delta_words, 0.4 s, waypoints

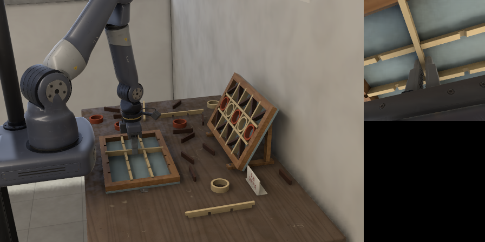R -183 729 1396, 0 100 0, 22 0 -97, 7. Base. Camera 755, -1 41 91, 100 2 0

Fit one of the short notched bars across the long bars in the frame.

R down 10 tipaway 0 close 7 B500500500
